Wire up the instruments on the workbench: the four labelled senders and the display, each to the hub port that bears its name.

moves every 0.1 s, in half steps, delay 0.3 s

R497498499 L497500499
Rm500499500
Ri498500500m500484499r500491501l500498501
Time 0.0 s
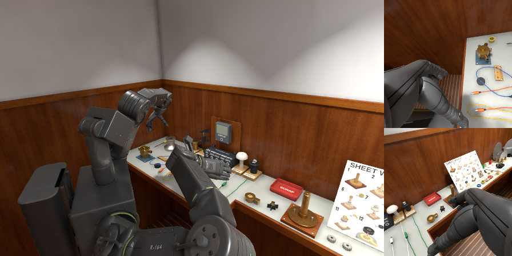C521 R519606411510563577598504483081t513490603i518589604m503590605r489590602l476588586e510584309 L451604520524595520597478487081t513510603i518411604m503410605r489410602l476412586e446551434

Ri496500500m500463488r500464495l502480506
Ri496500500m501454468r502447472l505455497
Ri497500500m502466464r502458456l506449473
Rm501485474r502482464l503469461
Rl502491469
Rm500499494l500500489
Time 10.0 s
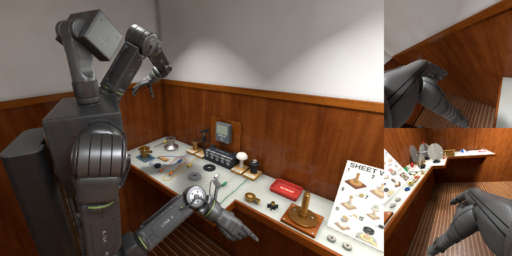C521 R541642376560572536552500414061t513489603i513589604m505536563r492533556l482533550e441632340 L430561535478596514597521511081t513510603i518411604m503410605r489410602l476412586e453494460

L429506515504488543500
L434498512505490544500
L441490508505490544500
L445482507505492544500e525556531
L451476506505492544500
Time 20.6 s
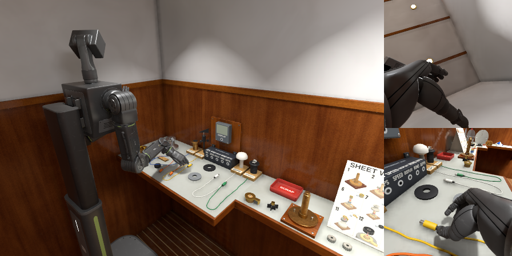C521 R486675542541582541571499430014t512521604i513558605m505536562r492534556l482533550e425633471 L389565585494431572443561555081t513510603i518411604m503410605r489410602l476412586e317628525

R518542520
R508532509501500502500
R504522502
R499512498
hold
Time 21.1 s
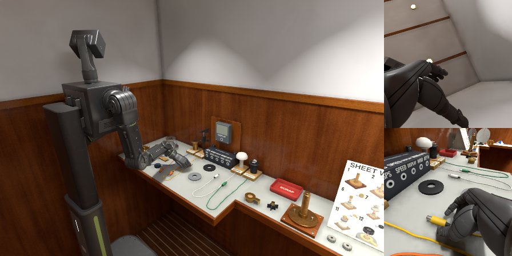C521 R490682547541582541571499430014t512521604i513558605m505536562r492534556l482533550e428632476 L389565585494431572443561555081t513510603i518411604m503410605r489410602l476412586e317628525

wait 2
R499502498498500501500t499503500i500498500
Rt499505500i500496500
hold
R502502499498500501500t499505500i500495500
Rt499505500i500495500
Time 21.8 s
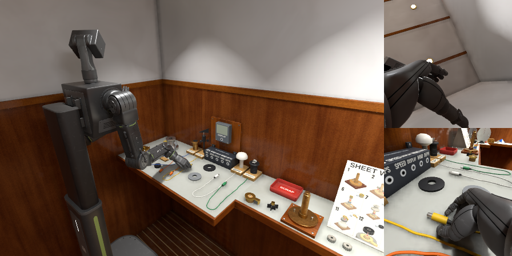C521 R490684547541582541571500430013t514522605i513557605m505536562r492534556l482533550e428632477 L389565585494431572443561555081t513510603i518411604m503410605r489410602l476412586e317628525

R501500497i500495500
R497488495500500500500t498505500i500495500
R493470493503498498500t499504499i500496499
R485444484507494493500t501511496i502490496m500500498r500500498l501500498
R477424472514490489500t502511496i502489496m500500497e481506431
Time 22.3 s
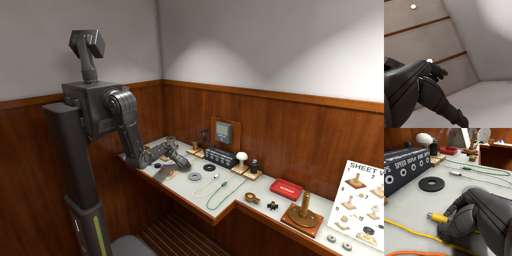C521 R490684547540582540571500430005t514527605i513552606m505536562r492534556l482533550e428632477 L389565585494431572443561555081t513510603i518411604m503410605r489410602l476412586e317628525

R461414454519486485500t501510497i501491497r500500497l501500498e473504403
R449410440524484482500t501511496i501489496m500500497l501500498e467498383
R437410429526484481500t502513495i502487495r500500498e462488372
R436410427526484481500t502515494i503485494m500500497r500500498l500500498e464478371
R439406435527482483500t502517494i503484494r500500498l500500498e472472380
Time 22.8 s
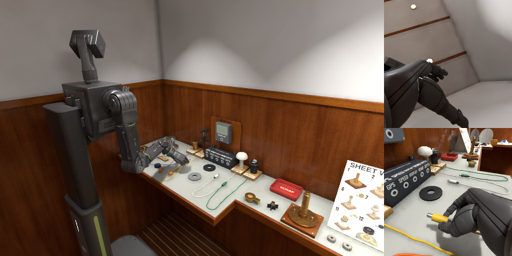C521 R485671542542576549575501434003t513528605i513551605m505536560r492534553l483533548e423633462 L389565585494430572443561555081t513510603i518411604m503410605r489410602l476412586e317628525

R445398445527482483500t502519493i503482493m500500497r500500498l500500498e481468393
R458386461528482484500r500500498l500500498e491470413
R471378478526484485500m500500498r500500498e487474439
R493374497m500501498r500501498l500501498e480492484
R518378512509494496500e490510528
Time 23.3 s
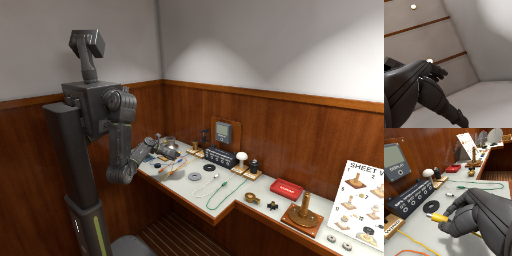C521 R472650529544559568583502445002t514529604i515551605m505537555r492533550l482533545e417627437 L389565585494430572443561555081t513510603i518411604m503410605r489410602l476412586e317628525

R550396529e521526565
R578424540t504518493i500482492r500501499l500501499e555530577
R602470536e573522560
R614512521503500501500e575508530
R614548502e565498498
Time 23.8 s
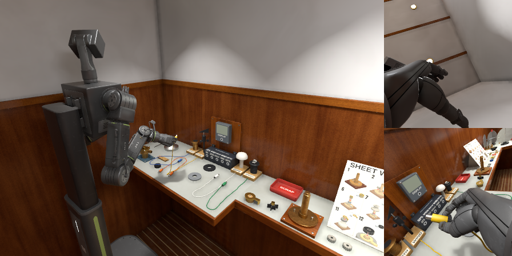C521 R473626529541550576587504450003t513529604i516550605m505538553r492534548l482534543e416628439 L389565585494430572443561555081t513510603i518411604m503410605r489410602l476412586e317628525

R606570491501500502500t504519493r499501500e555492486
R599582483494504506500e549494492
R594586484488508510500e548496507
R593590485481512515500e548500526
R589592487478516517500e547500539
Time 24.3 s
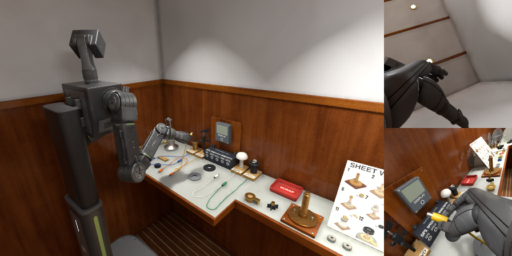C521 R496628534541550577587505451003t515529604i514550605m505538553r492535547l482535542e431630446 L389565585494431572443561555081t513510603i518411604m503410605r489410602l476412586e317628525

R584596490474518519500t500518493e548500548
R581600493474518519500
R574604497474518519500
R570604502475518521500
R567596511477516520500
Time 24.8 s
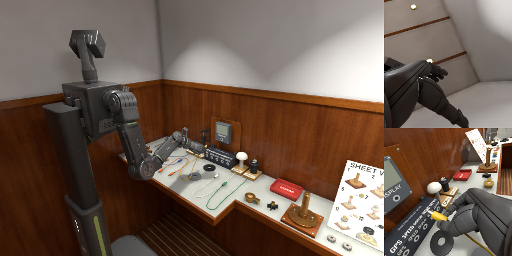C521 R516648531541563566582507443003t517529604i514550605m505538553r491536547l482535542e441630451 L389565585494431572443561555081t513510603i518411604m503410605r489410602l476412586e317628525

R564584521480514518500
R555564529485512514500
R544546531488508510500
R526526521
R511510510497502502500
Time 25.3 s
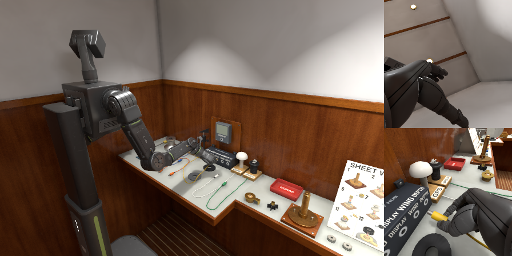C521 R532670533538578549573507432003t517529604i514550605m505538553r491536547l482535542e451628468 L389565585494431572443561555081t513510603i518411604m503410605r489410602l476412586e317628525

Rt499518493
Rt498512496i501488496m500500499
Rt498507498i500493498
hold
Ri501492497
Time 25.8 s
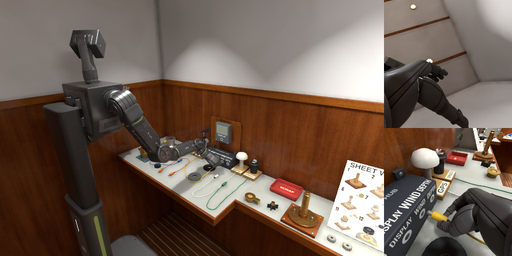C521 R538676537536582544570507429003t516529604i514550605m505538553r491536547l482535542e457625478 L389565585494431572443561555081t513510603i518411604m503410605r489410602l476412586e317628525

R500498500500498500500
R502498503498490501500
R503496508497480502500e518494488
R505496508498482504500
R508496509
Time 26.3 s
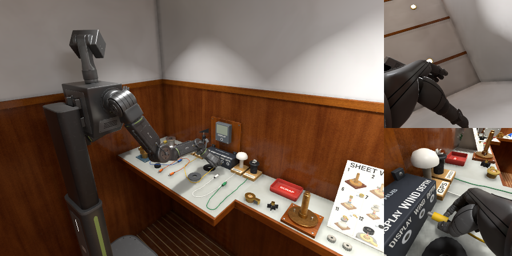C521 R538677537536583544570507429004t515528605i513551605m505538552r491536547l482535542e457624478 L389565585494430572443561555081t513510603i518411604m503410605r489410602l476412586e317628525

R509498511
R510498512
R505498508
hold
Rt500509497i501491497m500500501
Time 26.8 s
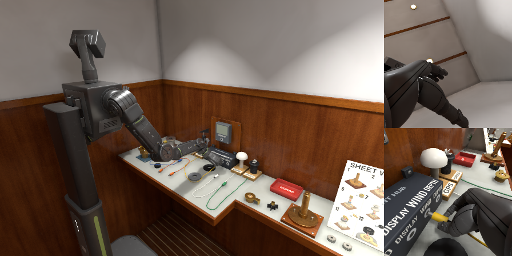C521 R540676539530584546577508436004t515528605i513551605m505538552r491536547l482535542e460623478 L389565585494430572443561555081t513510603i518411604m503410605r489410602l476412586e317628525

Rt501511496i502489496
Rt501513495i502487495
Rt501517494i503483494
R502498503t502520492i504480492
R503500505t502521492i504479491
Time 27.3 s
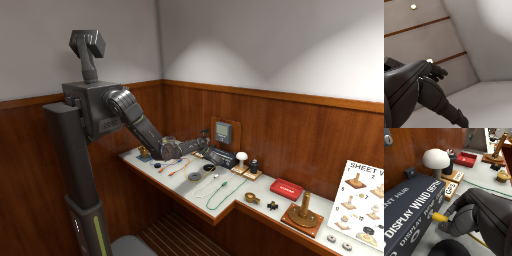C521 R541676540530584546577508436003t514528604i513551605m505537553r491536547l482535542e461622479 L389565585494430572443561555081t513510603i518411604m503410605r489410602l476412586e317628525

R504498507
R504498509
hold
hold
hold
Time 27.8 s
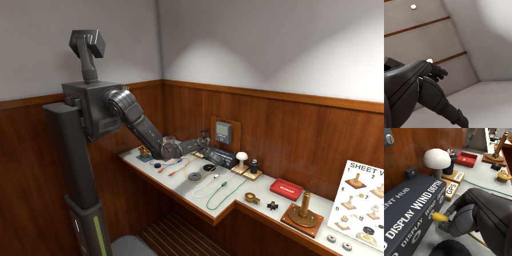C521 R541676540530584546577508436002t514529604i513551605m505537553r491536547l482535542e461622480 L389565585494430572443561555081t513510603i518411604m503410605r489410602l476412586e317628525

R501498502t502516494i503483493
R499498498500500500500t501505498i501494498
Rt500499500i500501500
R498500497t500499500i500501500
R495500496t500498500i500501500
R493500493t500498500i500502500
R489500486504504495500t500494500i500505500m500500501r500500501l500500501
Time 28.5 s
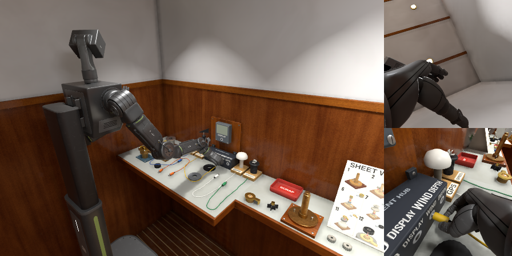C521 R541676541530584545576508436004t513528604i513552605m505538553r491536547l482535542e461622480 L389565585494430572443561555081t513510603i518411604m503410605r489410602l476412586e317628525

R484502479507508493500m500499504r500499504l501498502
R486502483i500502500r500499503l500499503
Rm500500505r500499505l501498503
Rm500500503l500499504
Rr500499504
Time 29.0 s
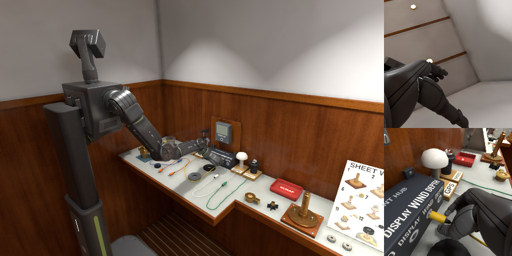C521 R540677539532583546575507435012t513523604i513557605m505537555r491535549l482534543e459623478 L389565585494430572443561555081t513510603i518411604m503410605r489410602l476412586e317628525

Rm500500502r500500502l500500502
Rt500502500i500497500m500500503r500500502l501500502
R497496499502502499500t500504500i500495500m500500503
Ri500495500
Rt499504500i500495500
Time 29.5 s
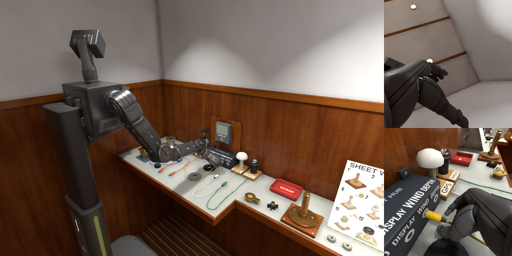C521 R539677538534582547574507434013t513521604i513558605m505536560r491534555l482532549e458624477 L389565585494430572443561555081t513510603i518411604m503410605r489410602l476412586e317628525

Rt499503500i500495500
Rt500503500i501495500
Rt500504500i501494500
R498498497t500504500i501494500
Rt500504500i500500499
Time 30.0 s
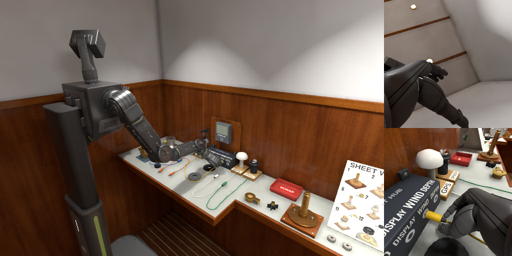C521 R539677538535581547574508433005t513527604i513551606m505536562r491534556l482532550e458624477 L389565585494430572443561555081t513510603i518411604m503410605r489410602l476412586e317628525

Rt500501499i500496498
Rt501504498i501493497m500500498r500500498l500501499
Rt500504499i501494499m500500497l500500498
R498498501t500504499r500500497l500500498
R499496506m500500498l500500498
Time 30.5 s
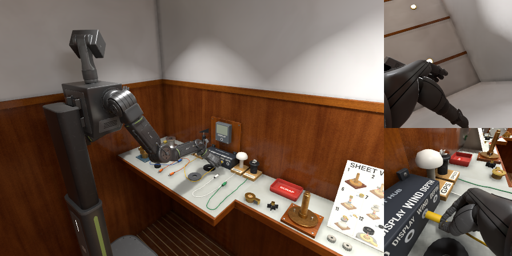C521 R539677538534581547574508433000t513529605i514547605m505536562r491534556l482532550e458624477 L389565585494430572443561555081t513510603i518411604m503410605r489410602l476412586e317628525

R503496512m500500498r500500498
R505496516r500501498l500501499
R508496519
R510496522t501505499i501493498m500500499l501501499
R511496521502498499500t501506498i501492497m500500498r500500499
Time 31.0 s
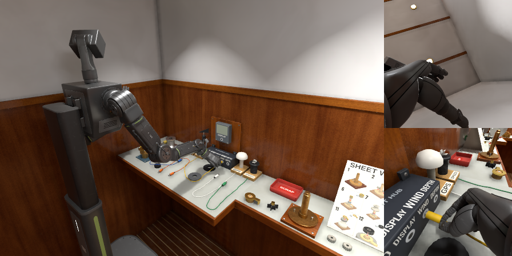C521 R539676538535581547574508433000t512529604i514546606m505537559r491534552l482533547e458624478 L389565585494430572443561555081t513510603i518411604m503410605r489410602l476412586e317628525

R510498520t502506498i502490496r500500498l500501498
R508496519t502507498i502489496m500500498
Ri502488496m500500498r500501498l500500498
Rm500500498r500501498l500500499
Rm500501498l500500499
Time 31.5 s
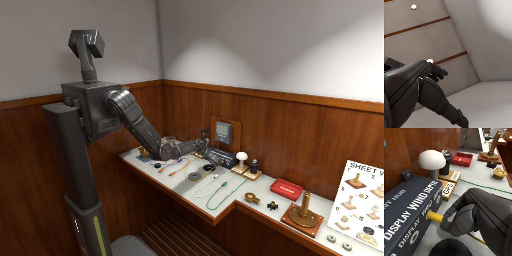C521 R540676539535581547574507433000t511531604i513548606m505537556r492535550l482534545e459623480 L389565584494430571443561555081t513510603i518411604m503410605r489410602l476412586e317628525

R505498516
R503496508
R497494499
R494494494
R491494494
hold
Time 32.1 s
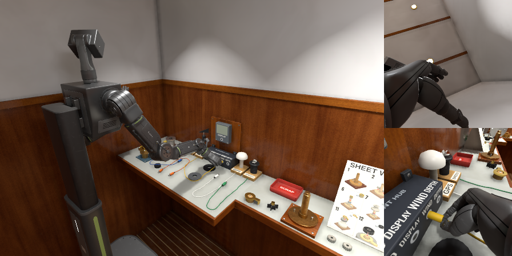C521 R540676539535581547574507433000t511532604i513549606m505538553r492536548l481535543e459623480 L389565584494430571443561555081t513510603i518411604m503410605r489410602l476412586e317628525

hold
hold
hold
R494498499m500500501
Rt500505498i502490497
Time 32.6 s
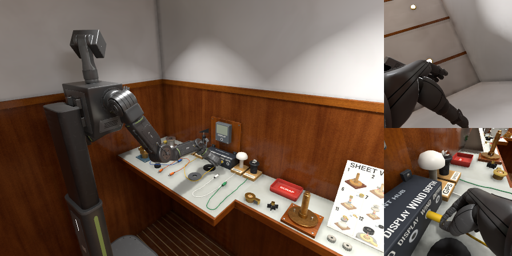C521 R540676539534581548574508433000t513531604i513547606m505538553r492536548l481535543e458624478 L390565585494430572443561555081t513510603i518411604m503410605r489410602l476412586e317628525

R496496498t500502499i501495498m500500502r500500501l501500501
R495492496t500495500i500505499m500498504r500500503l501499505
R491480489t499490501i499511499m500499507r500498507l500499504
R484466479t499490501i498512500l501498503
R473452458499502498500i499508500m500500504l500499502
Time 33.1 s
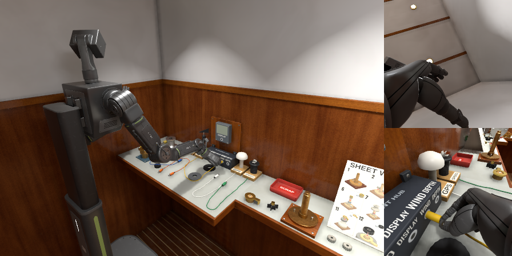C521 R539675538535581548574508433000t513531604i514546606m505538555r492536548l482534544e457624477 L389565585494430572443561555081t513510603i518411604m503410605r489410602l476412586e317628525

R463448436498502497500m500500502r500500502l500499502e474516424
R454458411496504493500e467516405
R450474394495504492500l500500501e459512393
R452500386495504492500e453506395
R459520393496504493500e453500406
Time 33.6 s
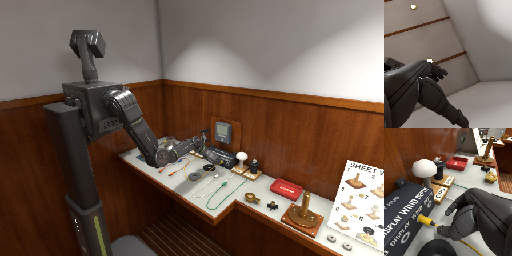C521 R535668532535581547574507433014t512521605i513558605m505536562r492534555l482532549e454627469 L389565585494430572443561555081t513510603i518411604m503410605r489410602l476412586e317628525

R477546429495502496500
R495560467496502498500
R505550492
hold
hold
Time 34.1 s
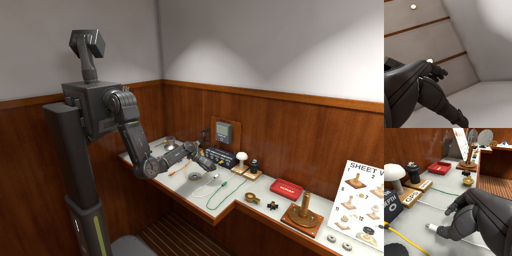C521 R526669511541580543572501431014t512520605i513558605m505536562r492534556l482532550e445628449 L389565585494430572443561555081t513510603i518411604m503410605r489410602l476412586e317628525

hold
hold
R508514509
R520530520
R525540524501500497500
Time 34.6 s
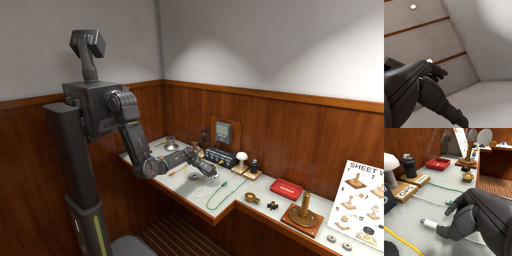C521 R527675510541581542572500430014t512520605i513558605m505536562r492534556l482532550e445628450 L389565585494430572443561555081t513510603i518411604m503410605r489410602l476412586e317628525

R519540519
R510532508
R501524502500498500500
hold
R497506499
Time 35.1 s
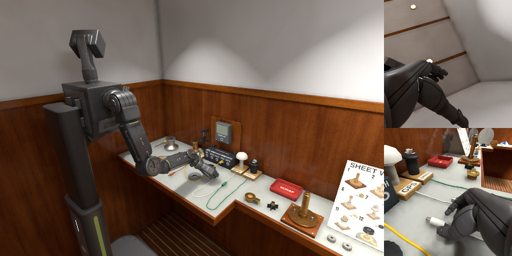C521 R531681513542580542572499430014t512520605i513558605m505536562r492534556l482532550e447629456 L389565585494431572443561555081t513510603i518411604m503410605r489410602l476412586e317628525

hold
hold
hold
R500500500t499503500i500499500
R500500500498500501500t499505500i500496500
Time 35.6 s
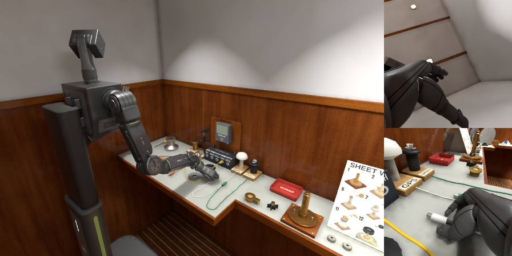C521 R531684514541580543572499431014t513521604i513558605m505536562r492534556l482532550e447629457 L389565585494430572443561555081t513510603i518411604m503410605r489410602l476412586e317628525

hold
Rt499505500i500496500
Rt499505500i500496500
R501496497t499505500i500496501
R499484498t498506499i500496500
R497468499t499504499e503498486
R491442501500502500500t501509497i502491496m500500498r500500498l501501499e500498478
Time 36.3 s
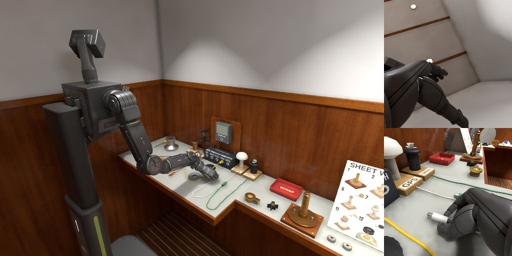C521 R531684514541581542573499431006t514526605i513553605m505536562r492534556l482532550e448629458 L389565585494430572443561555081t513510603i518411604m503410605r489410602l476412586e317628525

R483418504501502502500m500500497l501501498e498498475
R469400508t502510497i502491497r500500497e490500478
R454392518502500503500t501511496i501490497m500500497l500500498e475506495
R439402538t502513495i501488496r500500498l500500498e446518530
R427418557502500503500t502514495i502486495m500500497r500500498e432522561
